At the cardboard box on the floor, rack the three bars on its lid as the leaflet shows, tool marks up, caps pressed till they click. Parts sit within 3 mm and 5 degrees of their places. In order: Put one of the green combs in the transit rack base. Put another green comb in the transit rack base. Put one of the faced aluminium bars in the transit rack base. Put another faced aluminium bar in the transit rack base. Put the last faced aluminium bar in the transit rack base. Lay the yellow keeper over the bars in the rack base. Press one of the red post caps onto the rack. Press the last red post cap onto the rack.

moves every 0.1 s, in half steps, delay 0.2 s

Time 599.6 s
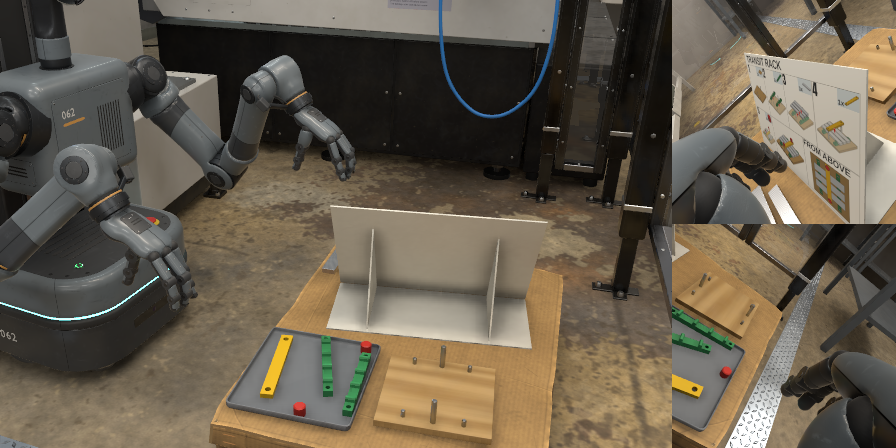C525 R425647509500600500591500458096t517487622i529606624m506607625r482607621e334656522 L491642626500600500409500542096t517513622i529394623m506393625r482393621e430662679

hold
R500494500 L500494500
R500480500e500482500 L500480500e501482498
R500466500e499464502 L500466500e500464500
R500460500e497458501 L500460500e496458503
R500468500e497464501 L500468500e496466503
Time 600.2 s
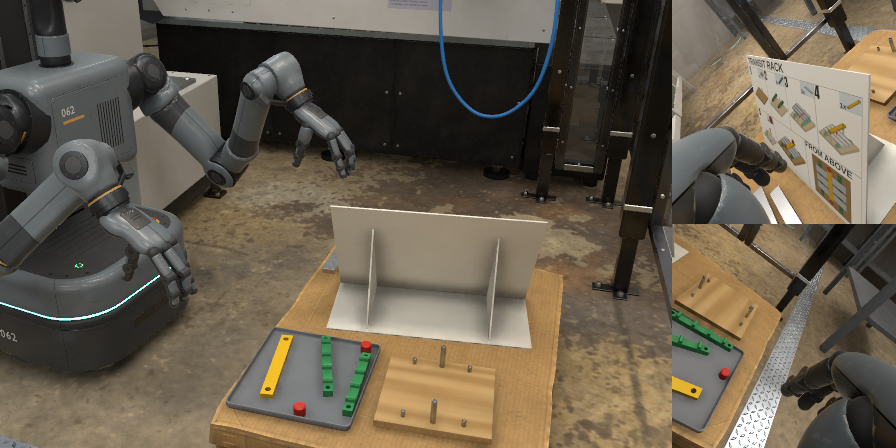C525 R425643508500600500591500458096t517487622i529606624m506607625r482607621e334652522 L491638626500600500409500542096t517513622i529394623m506393625r482393621e430658678

R500482500e499480502 L500482500e499480502
hold
hold
hold
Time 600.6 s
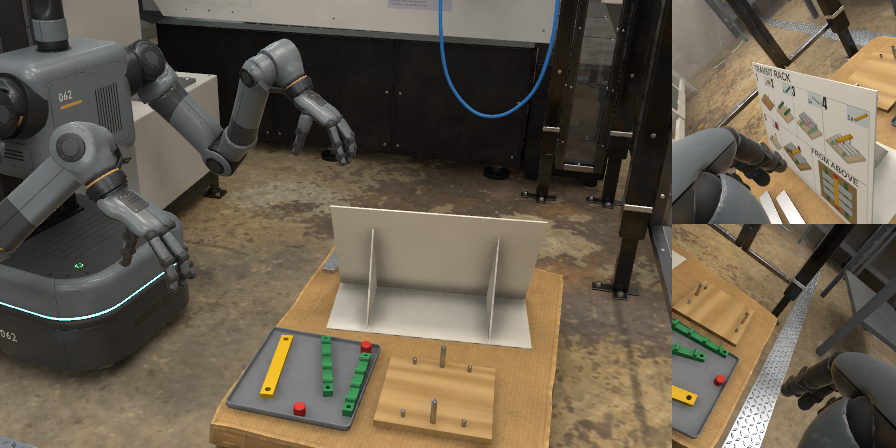C525 R425639509500600500591500458096t517487622i529606624m506607625r482607621e334647522 L491634626500600500409500542096t517513622i529394623m506393625r482393621e430653679

hold
hold
B503500505
B511500517
B520501533
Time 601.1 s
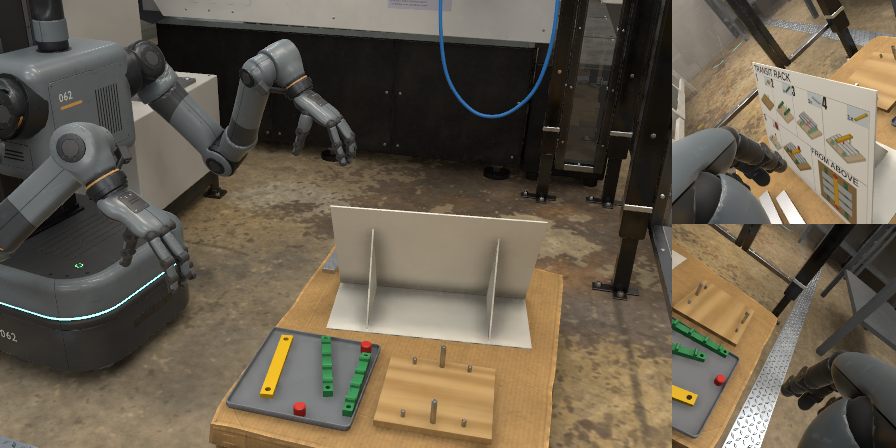C525 R426639509500600500591500458096t517487622i529606624m506607625r482607621e334647522 L491633626500600500409500542096t517513622i529394623m506393625r482393621e430653679

R503502502 L501502503 B529501547
B536502557
R502500501 B541502565
L501500503 B544503570
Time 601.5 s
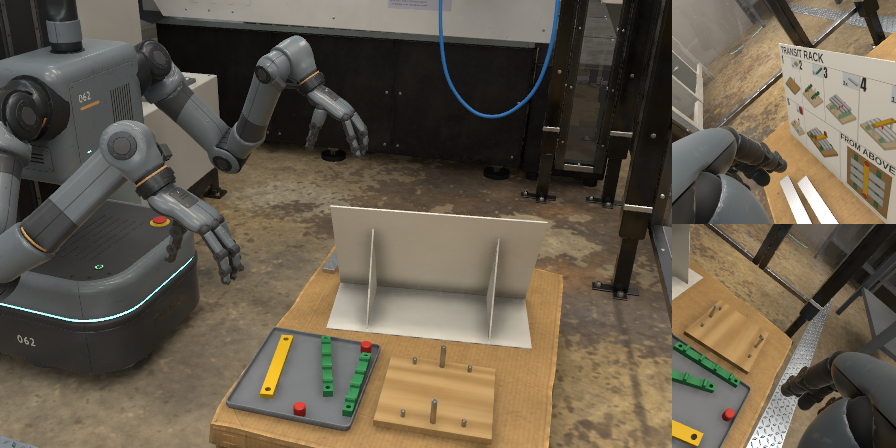C525 R453639516500600500596500470096t517487622i529606624m506607625r482607621e360647518 L502633641500600501405500530096t517513622i529394623m506393625r482393621e434653686

B546503571
B545503569
B541503564
B536502556
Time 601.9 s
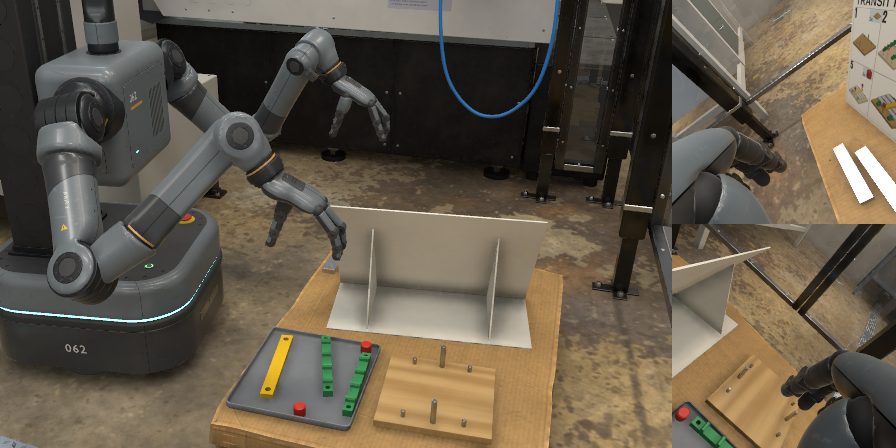C525 R494639537500600500600500492096t517487622i529606623m506607625r482607621e403647518 L515634669500600500400500509096t517513622i529394623m506393625r482393621e439653698

B529502543
L499500497 B520501530
R498498499 B511501516
R497498496 L500498496
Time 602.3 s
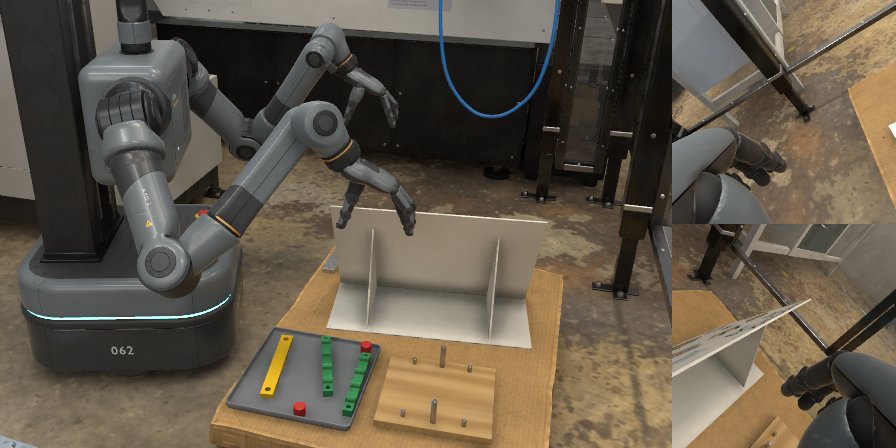C525 R519639555499600500600501506096t517487622i529606623m506607625r482607621e432647523 L520634689500600500400500494096t517513622i529394623m506393625r482393621e441653707

hold
L500498500
hold
hold
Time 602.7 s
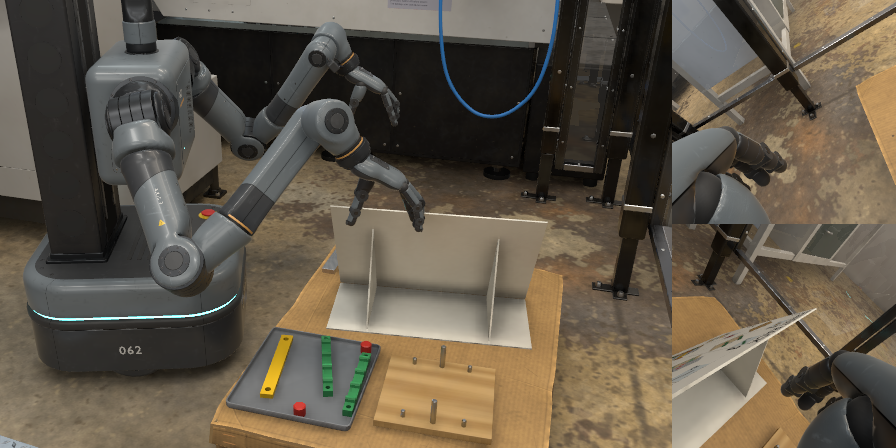C525 R520639555500600500600500507096t517487622i529606623m506607625r482607621e433647523 L521634689500600500400500494096t517513622i529394623m506393625r482393621e442653707

hold
B500500500
Rr501492501
Rr503463497
Rr505438472
Rr504448451
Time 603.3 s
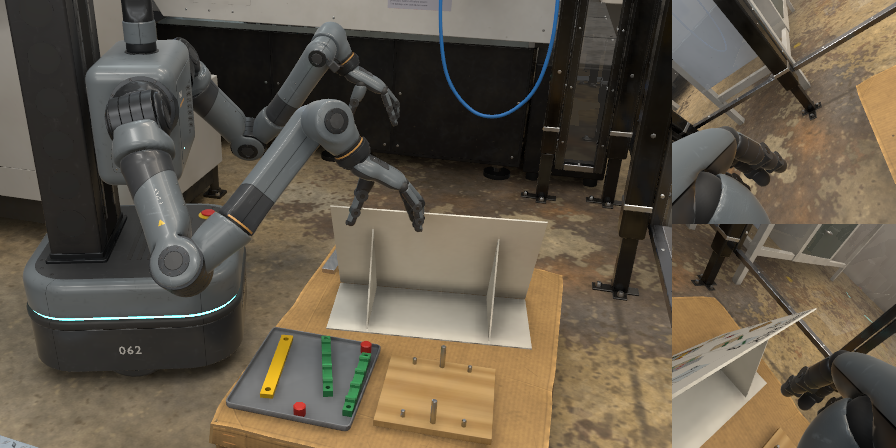C525 R520639555500600500600500507096t517487622i529606623m506607625r483600622e433647523 L521634690500600500400500494096t517513622i529394623m506393625r482393621e442653707

Rr501475457
Rr500495478
Rr500499493
Rr500500495
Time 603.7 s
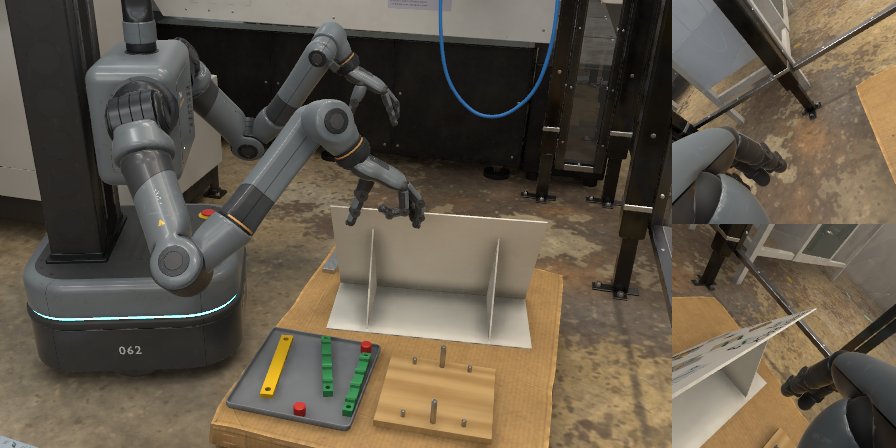C525 R520639555500600500600500507096t517487622i529606623m506607625r487540574e433647523 L521634690500600500400500494096t517513622i529394623m506393625r482393621e442653707

R498502492t500505502i499495501m500494500r500501496
R495504476t500511502i499489501m500489500r500501497
R492524461t500511502i499488501m500488500
R485554453500502500500t500511500i499488500m500488500
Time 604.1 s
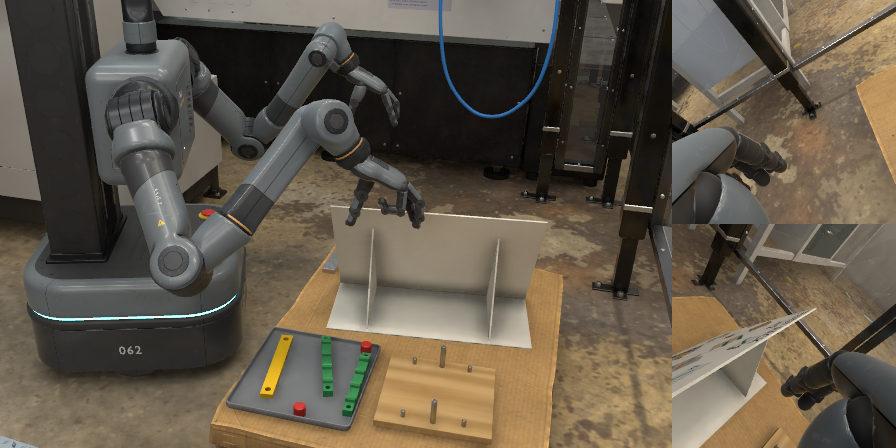C525 R519639554500600500600500507096t517490623i529602625m506603625r487540568e431648523 L521634690500600500400500494096t517513622i529394623m506393625r482393621e442653707

R476578452t500510500i499489500m500488500
R469588457500502500500t500509500i499489500m500488500
R465592464t500511500i499489500m500488500
R463594472498502499500t500510500i500495500m500495500
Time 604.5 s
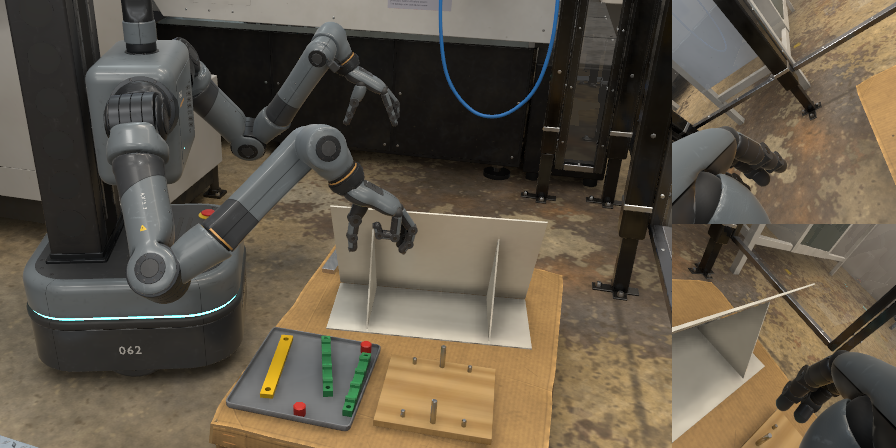C525 R515652544500600500600500506065t517505624i527586625m506587625r487540567e416652523 L521634690500600500400500494096t517513622i529394623m506393625r482393621e442653707

R458594481t500509500i500495500m500495500
R454592488500502500500t500501500
R452590496t501511498i499490499m500491498r500500498
R451588502500502500500t500502500i500499500m500499500r500499500
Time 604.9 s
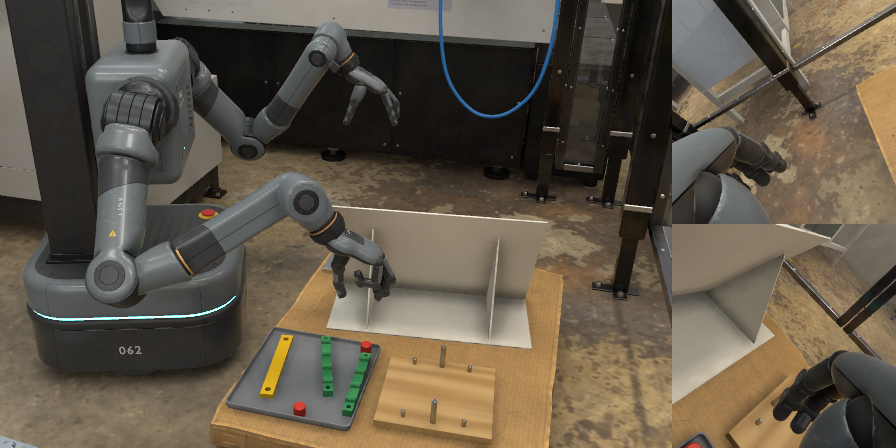C525 R507672539500600500600500504045t517516624i526577625m506578625r487540567e397656528 L521634690500600500400500494096t517513622i529394623m506393625r482393621e442653707

R455576507r500500501
R463556509m500503501r500500501
R476536507
R489516503
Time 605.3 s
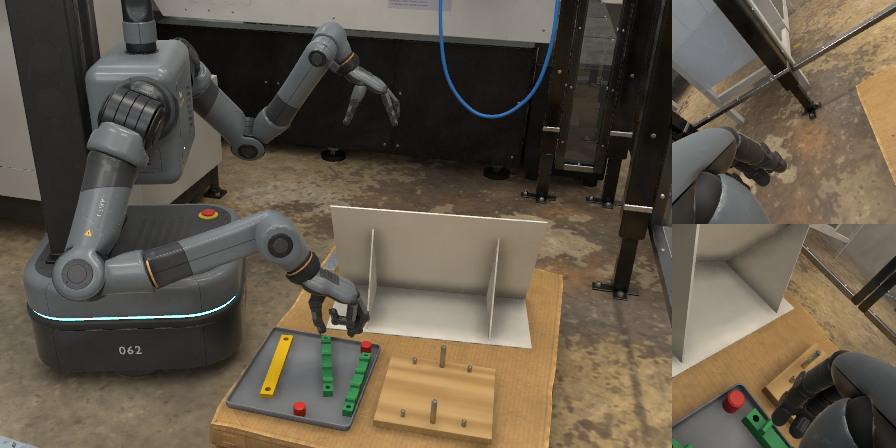C525 R497690539500600500600500503040t517519624i526575625m506576625r487540567e384657534 L521634690500600500400500494096t517513622i529394623m506393625r482393621e442653707

hold
hold
hold
R502518501
R502540501
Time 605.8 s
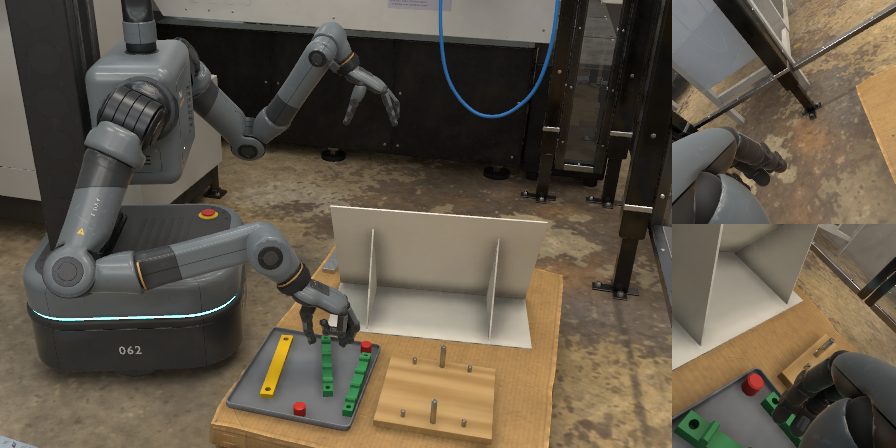C525 R495693540500600500600500503041t517518624i526575625m506576625r487540567e382657535 L521634690500600500400500494096t517513622i529394623m506393625r482393621e442653707

R500548500
R500544500
R500536500
R500528500
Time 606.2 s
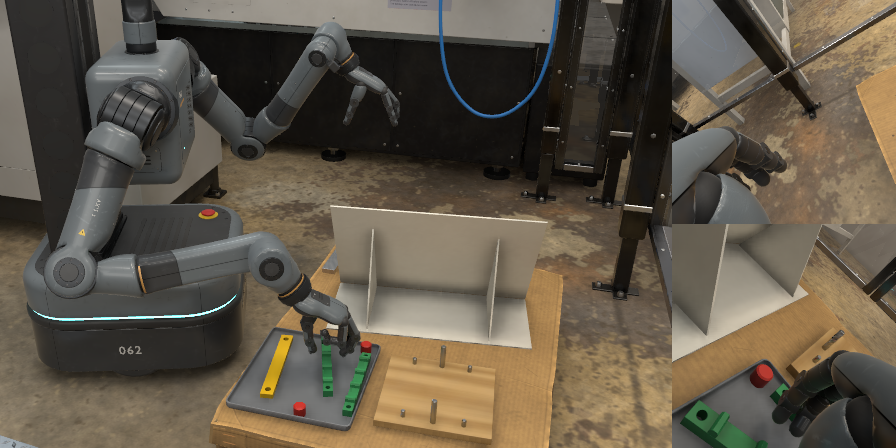C525 R495701540500600501600500503041t517518624i526575625m506576625r487540567e382658537 L521634690500600500400500494096t517513622i529394623m506393625r482393621e442653707

hold
R497508501499500502500
hold
hold
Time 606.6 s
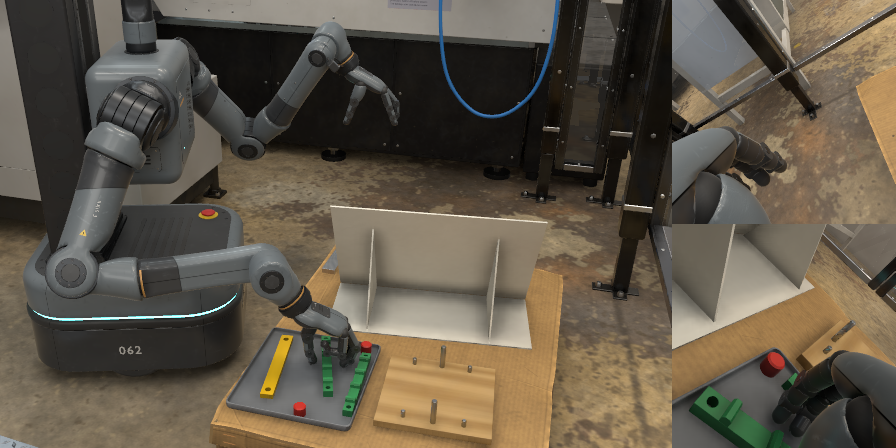C525 R495705540500600500600500503042t517518624i526575625m506576625r487540567e382658537 L521634690500600500400500494096t517513622i529394623m506393625r482393621e442653707

R498502499t500500499
R498498499t500505500i500497500m500497500
R497498501t500506500i499494500m500495500
R496498503m500495500
Rt500505500i499494500m500495500
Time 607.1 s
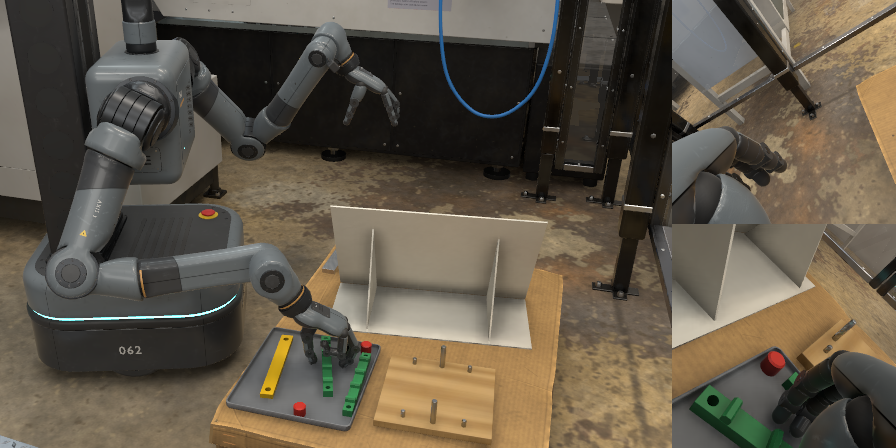C525 R495705540500600500600500503035t517521624i526573625m506573625r487540567e382658537 L521634690500600500400500494096t517513622i529394623m506393625r482393621e442653707

Rt500504500i499494500m500495500
Rt500504500i499494500m500495500
Rt500504500i499494500m500495500
Rt500504500i499494500m500495500
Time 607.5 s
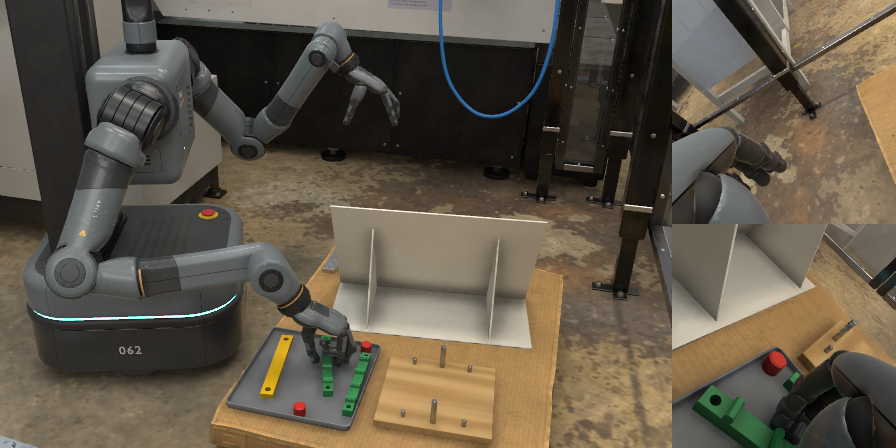C525 R494705541500600500600500503023t517527624i525565625m506567625r487540567e381658538 L521634690500600500400500494096t517513622i529394623m506393625r482393621e442653707

Rt500505500i499494500m500495500
Rt500503500i500498500m500495500
Rt500500499i500499499m500494500
R500496500t501510497i499493498m500497498r500500499
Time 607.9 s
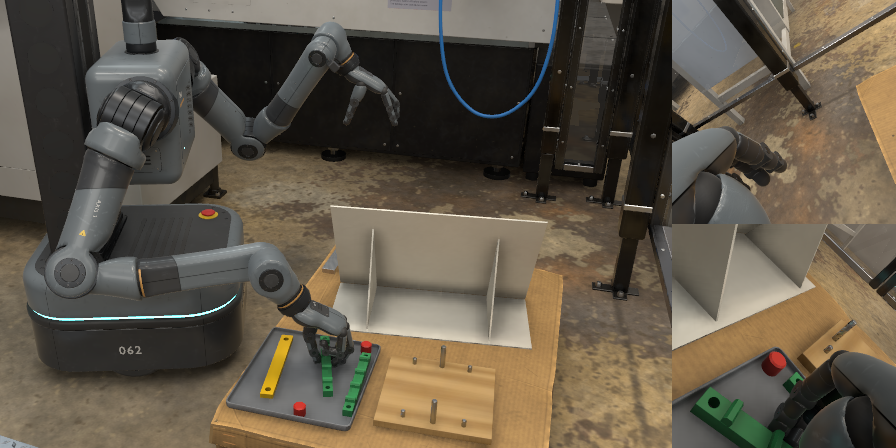C525 R495705541500600500600500503016t517529624i525561626m506561625r487540567e381658538 L521634690500600500400500494096t517513622i529394623m506393625r482393621e442653707

R505480498t502523492i499487495m500492495r500500497
R515460494500502500500t504534486i499482493m500487492
R536444485500504500500t504534486i498482493m500486493r500500497
R561438477500506500500r500500497
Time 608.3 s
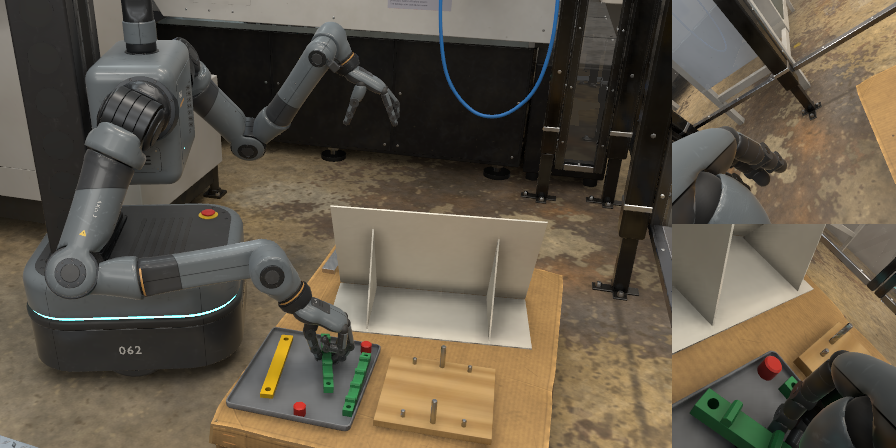C525 R496700540500600500600500502012t516531623i525559625m506560624r487540564e383658536 L521634690500600500400500494096t517513622i529394623m506393625r482393621e442653707

R578448470500510500500r500500497
R587458464498512499500i498481492r500500497
R591468464500512500500
R594474463501512498500r500501497
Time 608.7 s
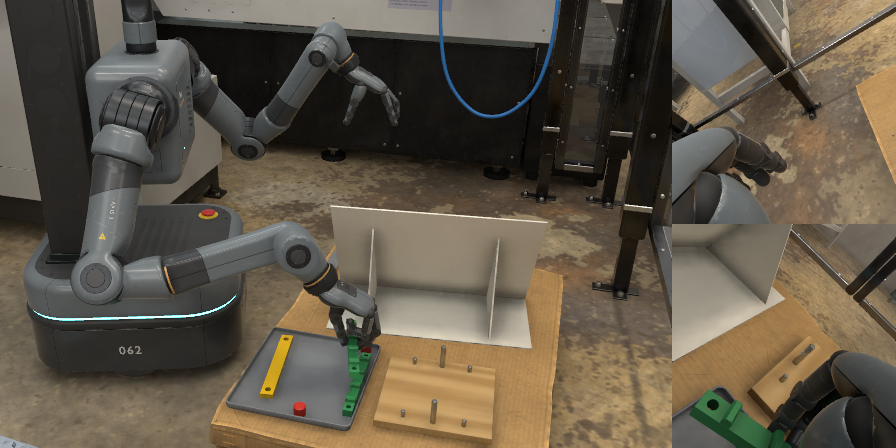C525 R512689534499600500600501496012t516531623i525559625m506560624r487540561e400659531 L521634690500600500400500494096t517513622i529394623m506393625r482393621e442653707

R595482461499512497500
R593486460498512499500
R593490460498512499500t506533485r500501499
R595494461499512497500
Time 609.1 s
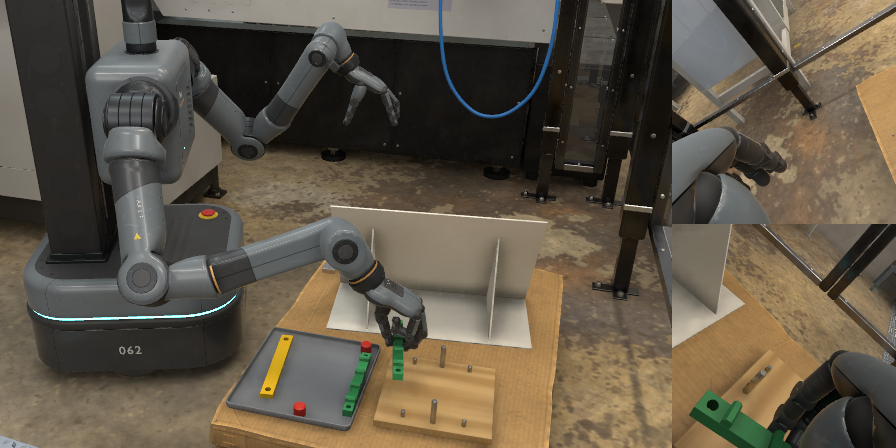C525 R532685525499600500599501487012t516531623i525559625m506560624r487541558e421657530 L521634690500600500400500494096t517513622i529394623m506393625r482393621e442653707

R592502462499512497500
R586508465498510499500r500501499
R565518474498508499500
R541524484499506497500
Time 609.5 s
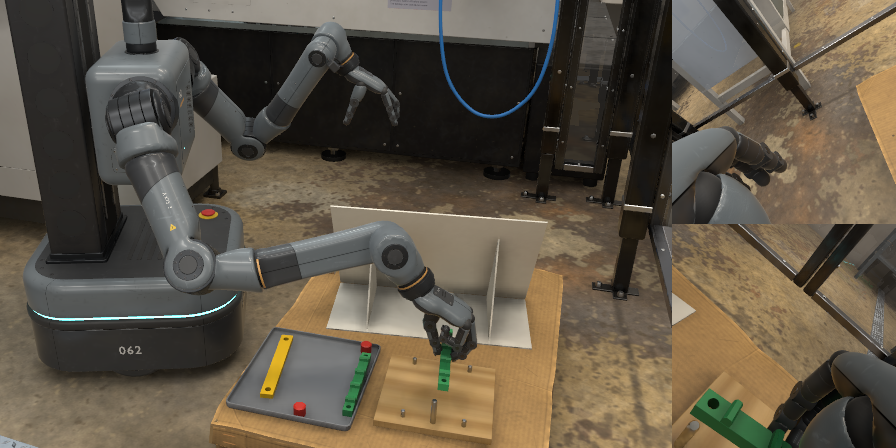C525 R552685517499600501598501479012t517532623i525559625m506560624r487542557e441650532 L521634690500600500400500494096t517513622i529394623m506393625r482393621e442653707

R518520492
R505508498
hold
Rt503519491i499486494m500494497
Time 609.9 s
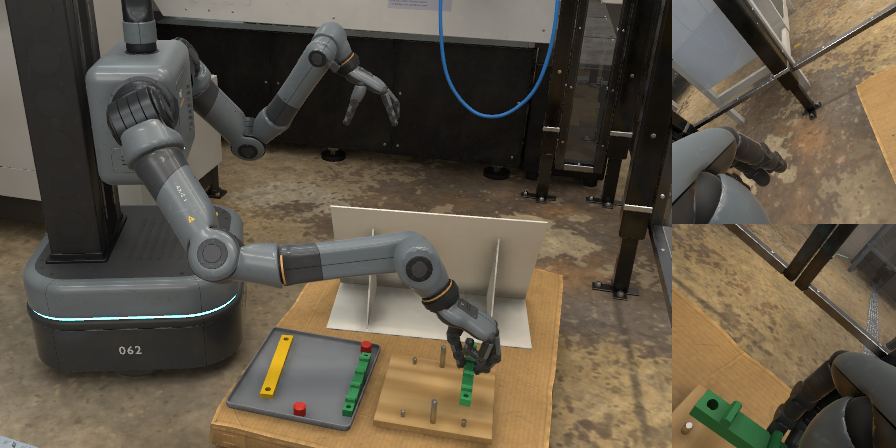C525 R558688515500600501597501476000t517545619i524553623m506551620r486543556e446648534 L521634690500600500400500494096t517513622i529394623m506393625r482393621e442653707

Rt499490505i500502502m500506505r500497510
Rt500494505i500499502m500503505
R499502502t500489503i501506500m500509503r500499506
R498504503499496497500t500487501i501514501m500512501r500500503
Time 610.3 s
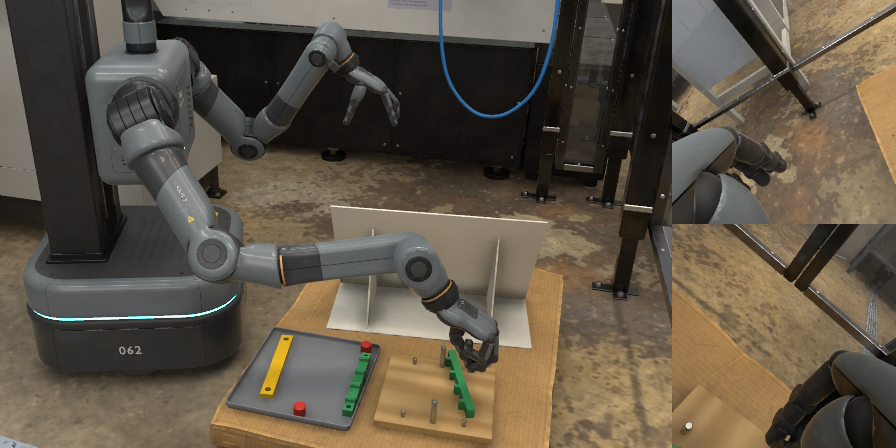C525 R558689515500600500597500476000t517540623i524554625m506554624r487540564e446648534 L521634690500600500400500494096t517513622i529394623m506393625r482393621e442653707

R496508507499490493500t500487500i501514500m500513500r500500501
R493510508499486490500
R494510510499486490500
R494510510499488490500
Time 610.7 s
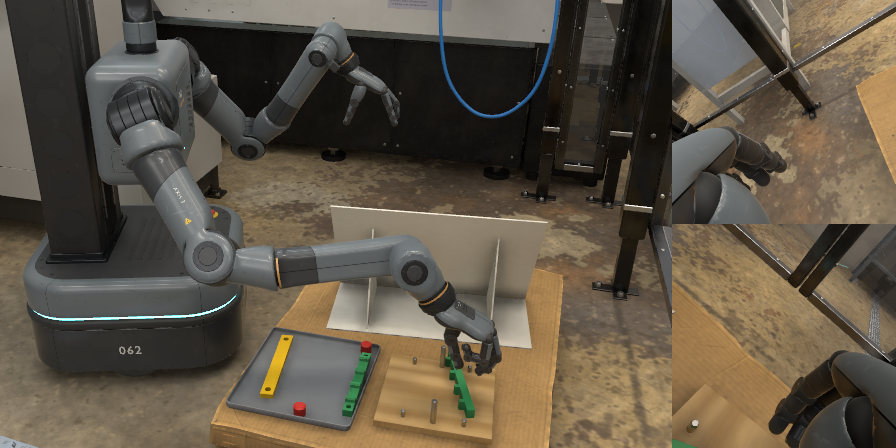C525 R557690516504600500598496483024t517527623i525568625m506567625r487540567e443650533 L521634690500600500400500494096t517513622i529394623m506393625r482393621e442653707

R495512509499488490500
R493512508500486491500
R492510510500486491500
R495510509499486490500
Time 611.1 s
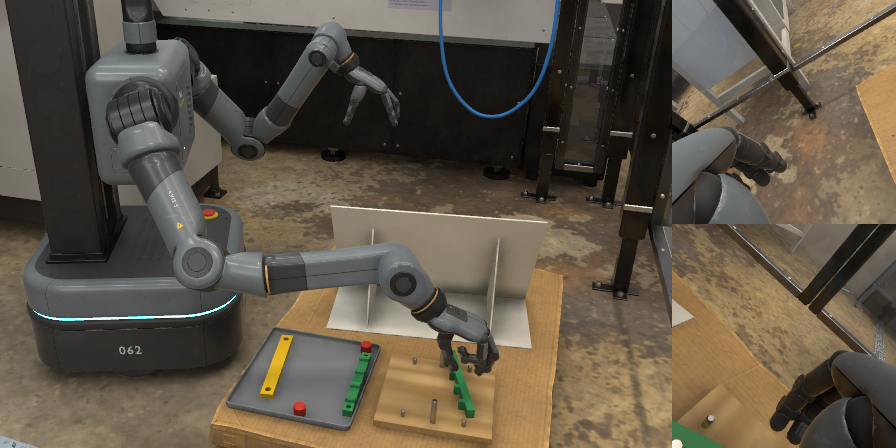C525 R556693519512599500599488493027t517525623i525568625m506568625r487540567e439652533 L521634690500600500400500494096t517513622i529394623m506393625r482393621e442653707

R495512509499486490500
R495512509500488491500
R496514507499490493500
R498518503
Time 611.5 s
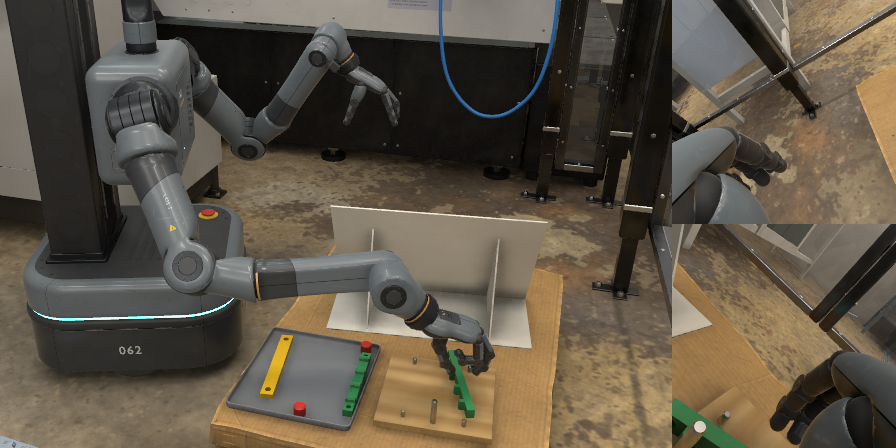C525 R556695521519598500598481503027t517525623i525568625m506568625r487540567e435653532 L521634690500600500400500494096t517513622i529394623m506393625r482393621e442653707

R499522502
R499524502
R500520500
R500512500
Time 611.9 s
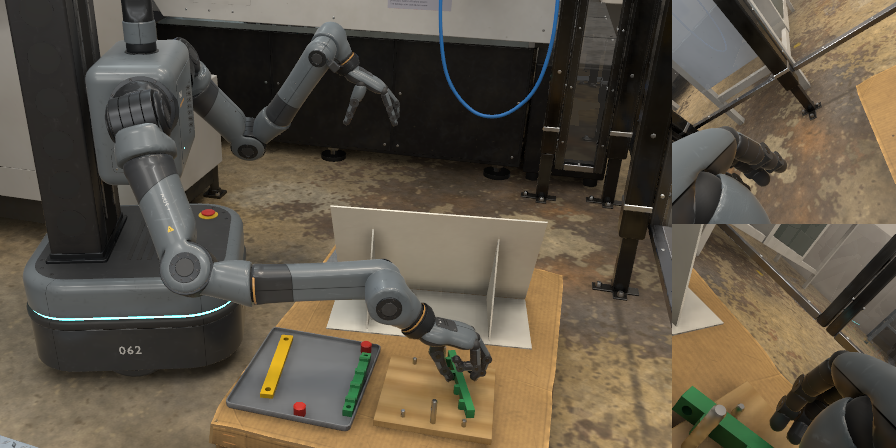C525 R555700521520598501598480505027t517525623i525568625m506568625r487540567e434654532 L521634690500600500400500494096t517513622i529394623m506393625r482393621e442653707

R500504500
hold
Rt500505500i499493499m500495500
hold
Rm500495500
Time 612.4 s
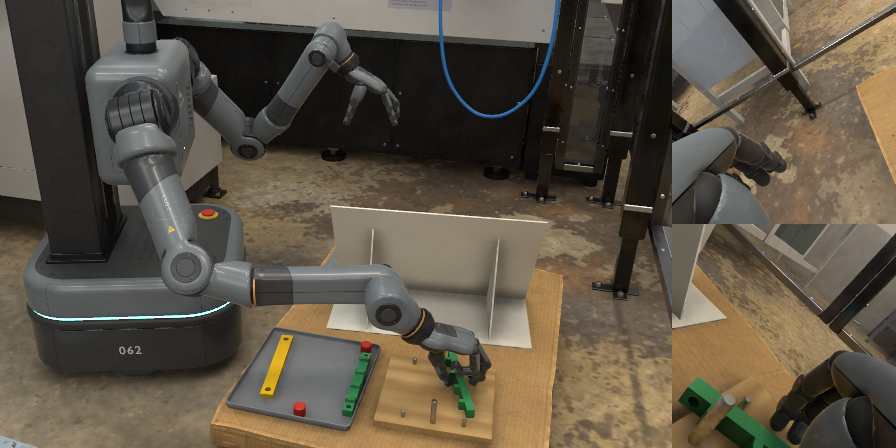C525 R555701521520598501598480505024t517526623i525567625m506567625r487540567e434654533 L521634690500600500400500494096t517513622i529394623m506393625r482393621e442653707

Rt500504500i500496500m500495500
Ri500496500m500495500
Rt500504500i500496500m500495500
Rt500501500i500501500m500499500
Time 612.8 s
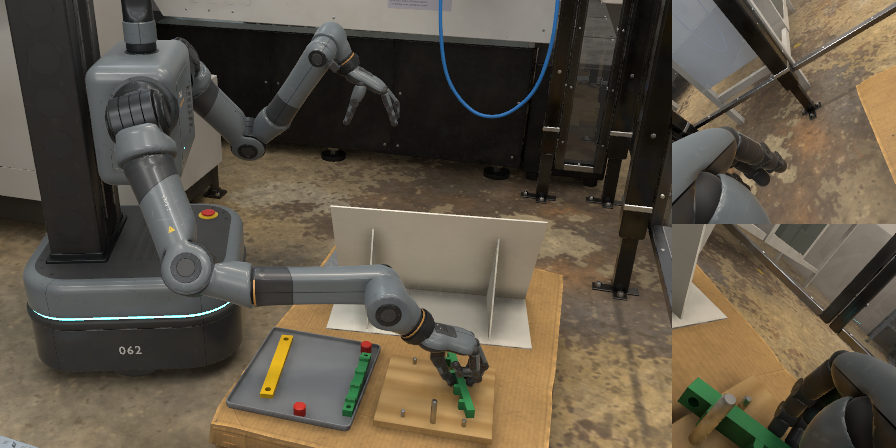C525 R555701521520598501598480505013t517531624i525560625m506561625r487540567e434654533 L521634690500600500400500494096t517513622i529394623m506393625r482393621e442653707

Rt501505498i500498499m500498498r500500499
Rt501510497i500496499m500496498r500500497
Rt501513496i499494498m500494497
Rr500500497
Ri499493498r500500497
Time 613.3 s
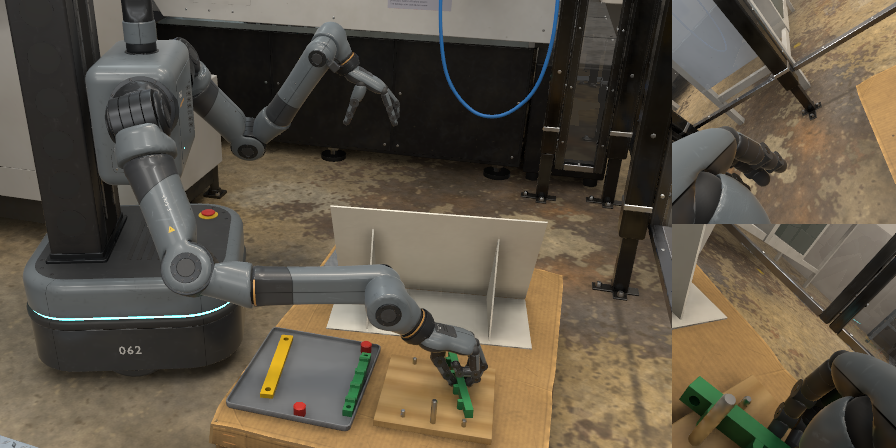C525 R555701521520598501598480505011t517533623i525560625m506559624r487540564e434654533 L521634690500600500400500494096t517513622i529394623m506393625r482393621e442653707

Rm500494498r500500497
Rr500500497
Rr500500497
R503492499
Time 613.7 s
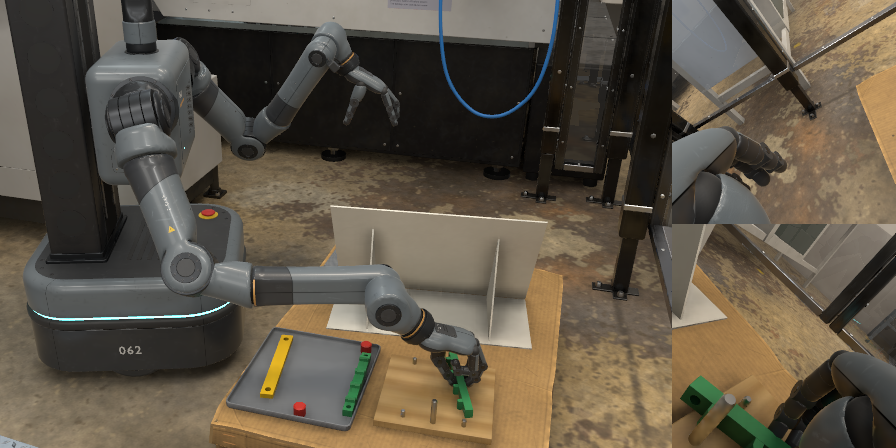C525 R555701521520598501598480505010t517533623i525559625m506559624r487540561e434654533 L521634690500600500400500494096t517513622i529394623m506393625r482393621e442653707

R504476500
R504454500r500501499
R503436499
R489432503
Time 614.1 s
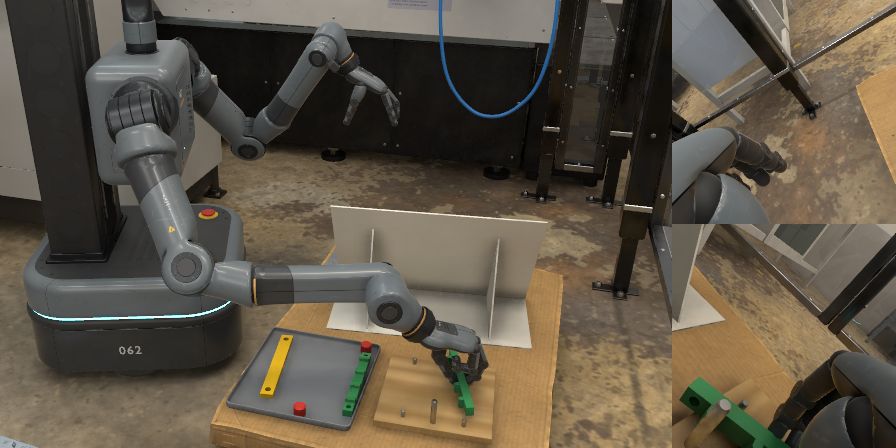C525 R556698521520598501598480505010t517533623i525559625m506559624r487540558e435653532 L521634690500600500400500494096t517513622i529394623m506393625r482393621e442653707

R466440508500502500500m500495498r500501499
R437460511500506500500
R414482514502508501500
R402498516502508501500
